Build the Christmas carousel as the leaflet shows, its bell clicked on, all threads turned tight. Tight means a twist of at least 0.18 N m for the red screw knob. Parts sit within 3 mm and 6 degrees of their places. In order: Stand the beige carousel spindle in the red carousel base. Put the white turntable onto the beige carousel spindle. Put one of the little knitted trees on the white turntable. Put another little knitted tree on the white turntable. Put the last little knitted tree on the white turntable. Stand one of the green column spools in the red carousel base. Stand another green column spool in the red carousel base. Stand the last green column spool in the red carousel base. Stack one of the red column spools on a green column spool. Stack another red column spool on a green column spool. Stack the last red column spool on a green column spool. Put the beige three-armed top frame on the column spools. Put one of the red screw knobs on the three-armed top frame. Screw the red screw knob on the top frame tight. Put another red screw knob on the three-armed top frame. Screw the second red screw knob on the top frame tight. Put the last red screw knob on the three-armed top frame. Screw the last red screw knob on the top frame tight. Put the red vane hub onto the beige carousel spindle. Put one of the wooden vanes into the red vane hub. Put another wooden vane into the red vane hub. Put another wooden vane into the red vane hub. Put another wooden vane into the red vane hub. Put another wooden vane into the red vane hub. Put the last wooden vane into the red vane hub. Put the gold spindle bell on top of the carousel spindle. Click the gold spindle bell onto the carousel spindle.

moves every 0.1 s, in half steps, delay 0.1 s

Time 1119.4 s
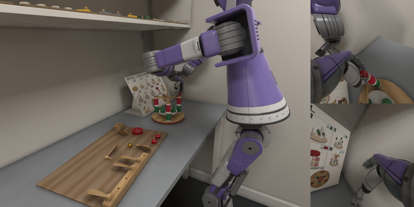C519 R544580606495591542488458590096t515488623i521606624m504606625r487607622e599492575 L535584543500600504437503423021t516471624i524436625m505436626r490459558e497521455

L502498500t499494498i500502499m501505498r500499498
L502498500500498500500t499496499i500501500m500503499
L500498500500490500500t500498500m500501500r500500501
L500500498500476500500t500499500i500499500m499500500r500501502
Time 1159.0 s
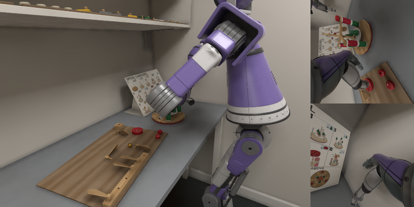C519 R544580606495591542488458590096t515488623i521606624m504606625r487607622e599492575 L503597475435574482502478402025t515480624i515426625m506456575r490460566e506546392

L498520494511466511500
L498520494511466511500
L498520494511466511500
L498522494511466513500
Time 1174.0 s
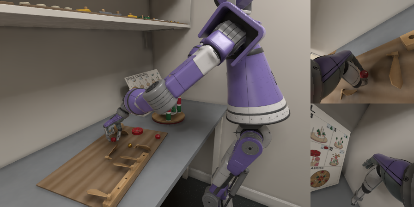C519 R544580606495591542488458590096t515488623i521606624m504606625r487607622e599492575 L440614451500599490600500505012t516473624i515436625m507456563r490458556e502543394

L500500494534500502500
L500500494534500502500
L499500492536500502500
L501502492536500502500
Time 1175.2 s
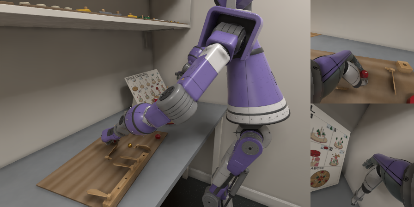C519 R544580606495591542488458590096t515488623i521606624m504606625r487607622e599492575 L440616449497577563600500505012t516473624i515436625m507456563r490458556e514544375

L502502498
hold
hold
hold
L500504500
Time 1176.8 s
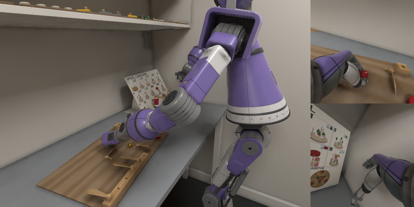C519 R544580606495591542488458590096t515488623i521606624m504606625r487607622e599492575 L440618449496574567600501505012t516473624i515436625m507456563r490457556e516546376

Lt500494499i501506499
Lt501500500i500500499m500501500r500501500
Lt500501500i500499500
Lt500502500i500499500
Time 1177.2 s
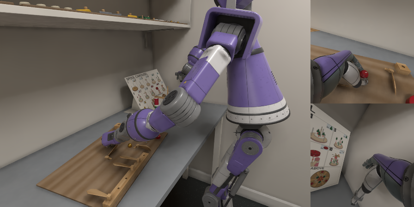C519 R544580606495591542488458590096t515488623i521606624m504606625r487607622e599492575 L440618449496574567600501505014t516474624i515434625m507456563r490457556e516546376

Lt500502500i500498500
Lt500504500i500496500
Lt499506500i500493500m500500505r500501504
Lm500501507r500501505
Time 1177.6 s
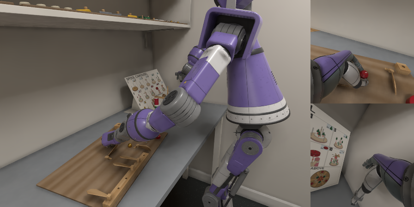C519 R544580606495591542488458590096t515488623i521606624m504606625r487607622e599492575 L440618449496574567600501505018t516477624i515431625m507456563r490458556e516546376

Lm500501507r500500507
Lm500500506r500501506
L500486500t499502500
L500466500t498502500i500501500m499499503r500501503
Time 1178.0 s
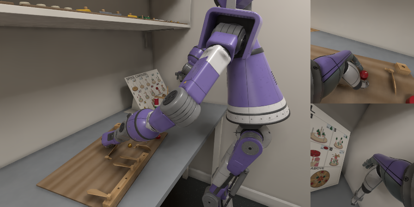C519 R544580606495591542488458590096t515488623i521606624m504606625r487607622e599492575 L441618449496574567600500505024t516480624i515426625m507457572r490459564e516546375

L500468500t499499500
Lt500498500m500500501
L500498500
hold
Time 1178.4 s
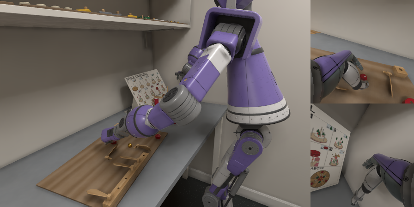C519 R544580606495591542488458590096t515488623i521606624m504606625r487607622e599492575 L440613449496574567600501505023t515480624i515427625m506457574r490460566e515543373

hold
Lt500501501i500497501m500500502
Lt500510502i501488502m499501514
Lt500521501i502478501m498485536
Lt500527499i504476499m498455547
Lt500523497i507480497m500444534
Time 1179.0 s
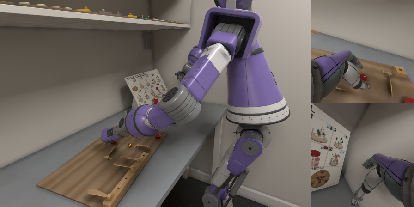C519 R544580606495591542488458590096t515488623i521606624m504606625r487607622e599492575 L440613449496574567600501505049t515494626i517409627m505451602r490460566e515543373

Li506489497m502455514
Lm502475501
hold
Lt501499500i501500500m500500499
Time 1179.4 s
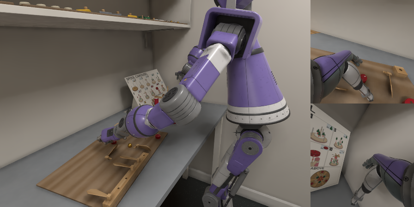C519 R544580606495591542488458590096t515488623i521606624m504606625r487607622e599492575 L440613449496574567600501505096t515512623i523398625m506396626r490460566e515543373

L500496502492502501500t500494502i501504500m500508500
L498490504478506501500t500489502i501509500m500512500
L498488506470508500500t500485501m500512500
L500490506466508500500i500504498m500512500
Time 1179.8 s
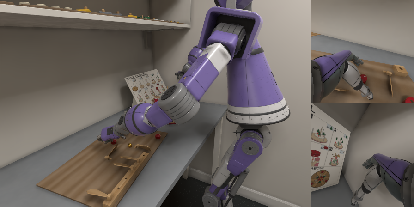C519 R544580606495591542488458590096t515488623i521606624m504606625r487607622e599492575 L440611450497581559600502503084t515504625i524407627m506405625r490460566e512540374

L500492504466510502500t500492499i500506499m500512500
L500492502468510502500t500491500i500510500m500512500
L500492504468508502500t500489500i500511500m500512500
L500494506468508500500t500489500i500511500m500505500
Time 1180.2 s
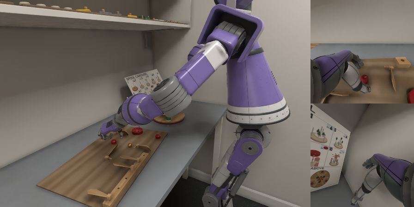C519 R544580606495591542488458590096t515488623i521606624m504606625r487607622e599492575 L440610450500593537600502495058t515491625i524416626m506420625r490460566e507536376

L501492508468508500500t500491500i500504500m500504500
L501492508468508502500t500498500i500505500m500502500
L500494506468510502500t500502500i500501500m500501500
L500492506468510502500t500497499i500504499m500503499r500500499
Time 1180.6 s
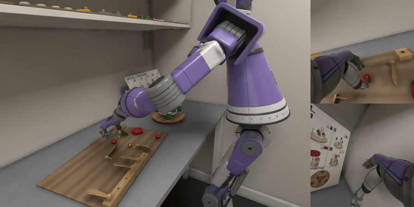C519 R544580606495591542488458590096t515488623i521606624m504606625r487607622e599492575 L441609450500599514599501489043t515482625i524424626m506426625r490460566e504536382

L500496506478506499500t500498500i500502500m500501500r499500500
L500498504490502501500t500495499i500503499m500503499r500500499
L500500500498500500500t500500501i500500501m500499500r500500501
Lt500501500i500499500
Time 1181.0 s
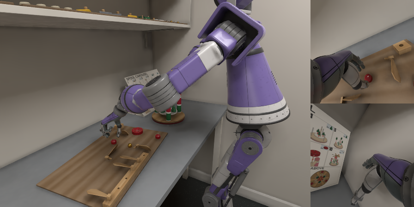C519 R544580606495591542488458590096t515488623i521606624m504606625r487607622e599492575 L441608451500600500599500485037t515479624i524427625m506428625r490460566e502537385

Lt500501500i500499500
L500514500e498500504
L502530500e501508508
L502540500e503516512
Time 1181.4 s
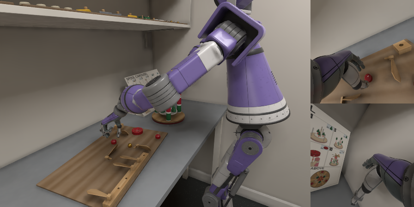C519 R544580606495591542488458590096t515488623i521606624m504606625r487607622e599492575 L441610450500600500599500485039t515480624i524426625m506426625r490460567e502537385

L502540500
L500526500
L500510500
hold
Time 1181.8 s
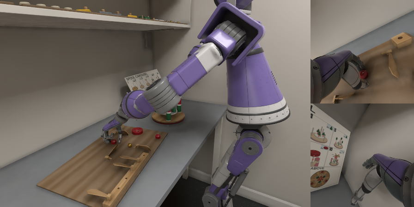C519 R544580606495591542488458590096t515488623i521606624m504606625r487607622e599492575 L441617450501600500599500485039t515480624i524426625m506426625r490460567e503540387

hold
Lt500499500i500501500
Lt500495500i500504500m500504500
hold
Lt500496500i500504500m500504500
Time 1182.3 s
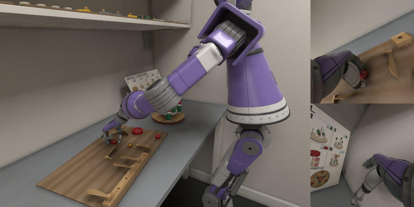C519 R544580606495591542488458590096t515488623i521606624m504606625r487607622e599492575 L441617450500600500599500485033t515477624i524429625m506429625r490460567e503540387

Lt500496500i500504500m500504500
Li500504500m500504500
Lt500496500i500504500m500504500
Lt500496500i500504500m500504500
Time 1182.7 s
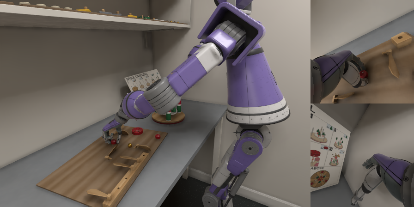C519 R544580606495591542488458590096t515488623i521606624m504606625r487607622e599492575 L441617450500600500599500485024t515473624i524434625m506434625r490460567e503540387

Lt500501500i500505500m500504500
Lt500497499i500501499m500501499r500500499
Lt501491498i499502499m500502499r500500497
Lt501485496i499503498m500503498
Lt501487497i499505499r500500497
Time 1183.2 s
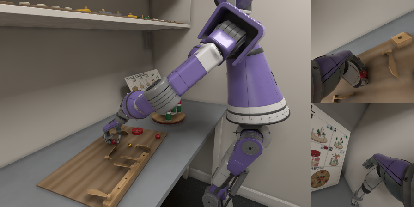C519 R544580606495591542488458590096t515488623i521606624m504606625r487607622e599492575 L441617450500600500599500485023t515472624i524434625m506435625r490460565e503540387

L500492500i499507499m500506498r500500497
L500480500r500500497
L498472500i499507498r500500497
L500470500r500499497
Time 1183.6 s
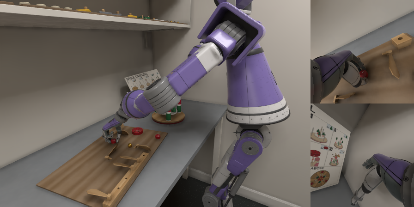C519 R544580606495591542488458590096t515488623i521606624m504606625r487607622e599492575 L441614450500600500599500485021t515471624i524435626m506435625r490460561e502538386

L508466507
L519460515500502500500r500499497
L536454528500504500500
L555452543500504500500
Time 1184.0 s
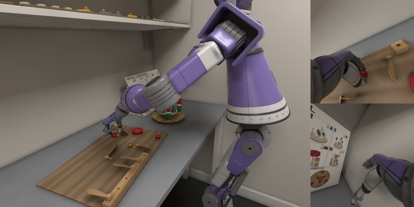C519 R544580606495591542488458590096t515488623i521606624m504606625r487607622e599492575 L444606453500600500599500484021t515471624i524435625m506435625r490459558e502536384

L567452552498504500500r500499499e493496508
L574452559500506500500
L574458559500508498500
L578460561500508498500
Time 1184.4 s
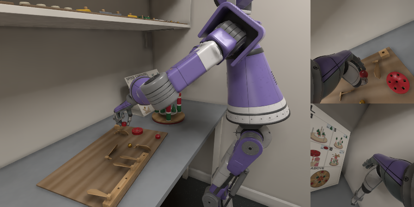C519 R544580606495591542488458590096t515488623i521606624m504606625r487607622e599492575 L459595465500600501598501480021t515471624i524435625m506435625r490458556e501536387

L576462561500508500500
L578464563500508500500e491516549
L578468561498508498500
L578470561498508498500
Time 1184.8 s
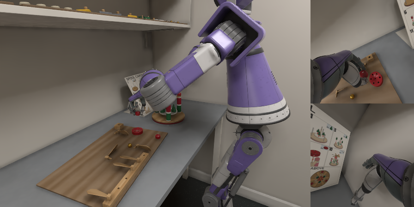C519 R544580606495591542488458590096t515488623i521606624m504606625r487607622e599492575 L476587478500600501597501474021t515471624i524435625m506435625r490458556e499540397

L580472563500508498500
L578472563500508500500
L580476563500508500500e503518582
L582478565500508500500e508516588
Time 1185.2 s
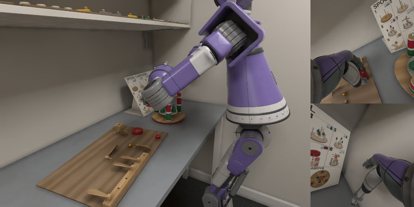C519 R544580606495591542488458590096t515488623i521606624m504606625r487607622e599492575 L493581492500600500595500469021t515471624i524435625m506435625r490458556e499546414

L578484561500506500500e516516587
L578490561500506498500e522516587
L563504550
L546516537500502500500
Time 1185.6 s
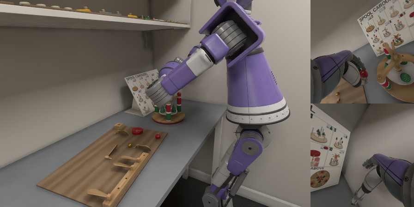C519 R544580606495591542488458590096t515488623i521606624m504606625r487607622e599492575 L510578506500600500593500464021t515471624i524435625m506435625r490458556e504549432

L527516520500502500500
L510508507
hold
hold
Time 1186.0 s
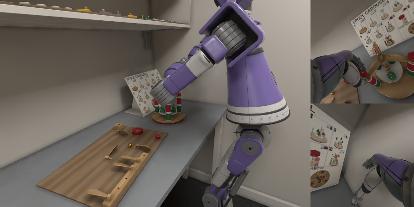C519 R544580606495591542488458590096t515488623i521606624m504606625r487607622e599492575 L515580510500600500593500463021t515471624i524435625m506435625r490458556e506551435

L498502498502500498500
L498504498502500496500
L498508498
L498512498
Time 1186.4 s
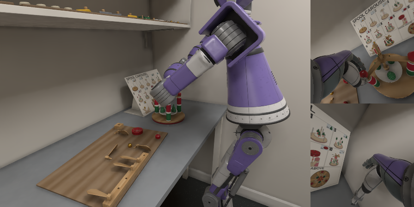C519 R544580606495591542488458590096t515488623i521606624m504606625r487607622e599492575 L515581510502600501593498463021t515471624i524435625m506435625r490458556e506551433

L500508500
hold
L500500500
hold
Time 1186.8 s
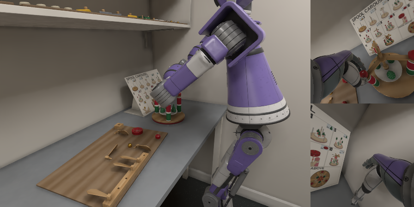C519 R544580606495591542488458590096t515488623i521606624m504606625r487607622e599492575 L515583509502600501593498463021t515471624i524435625m506435625r490458556e506552433

hold
L500504500
L500506500500506500500
L500506500500542500500
L500502500502580500500e456462435
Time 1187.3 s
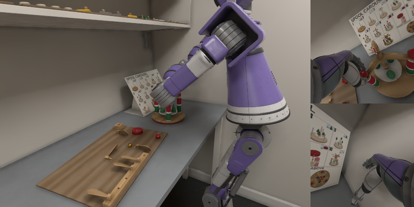C519 R544580606495591542488458590096t515488623i521606624m504606625r487607622e599492575 L515583510502600500587498451021t515471624i524435625m506435625r490458556e504551430

L500502500502596500500
L502502500502600500500
L502502500502600500500
L502504498504600498500e467440458
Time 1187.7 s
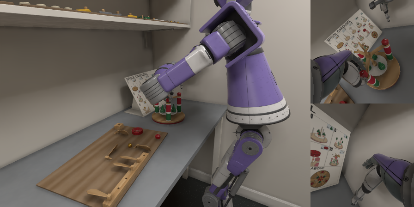C519 R544580606495591542488458590096t515488623i521606624m504606625r487607622e599492575 L515583510501600500532499405021t515471624i524435625m506435625r490458556e495540416

L502504498502598498500
L502502498502596498500
L502502500504592498500e479454521
L502502500504586498500
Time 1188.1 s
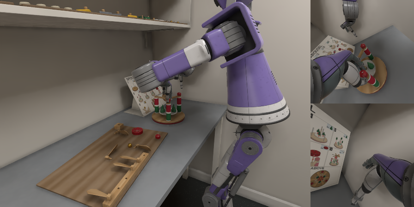C519 R544580606495591542488458590096t515488623i521606624m504606625r487607622e599492575 L515583510502600500461501408021t515471624i524435625m506435625r490458556e489528416

L502502500502590500500
L502504500502594500500
L502502500502598500500
L502502500502602500500
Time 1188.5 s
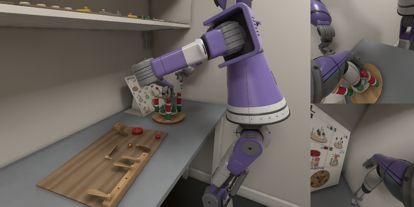C519 R544580606495591542488458590096t515488623i521606624m504606625r487607622e599492575 L515583510502600501411502455021t515471624i524435625m506435625r490458556e490527429

L502502500500602500500
L504502498500600500500e524484595
L504502498500598500500e526472591
L502502498500600502500
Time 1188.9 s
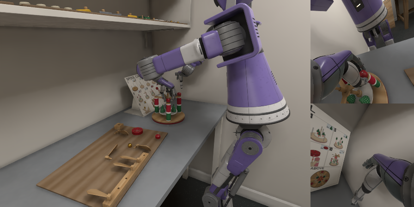C519 R544580606495591542488458590096t515488623i521606624m504606625r487607622e599492575 L515583510503600501404502528021t515472624i524436625m506436625r490458556e494524449

L502502498502600502500
L502502498502600502500e534480566
L502502498500576502500t499488497i500504499m500504499r500499499
L502502498498534500500
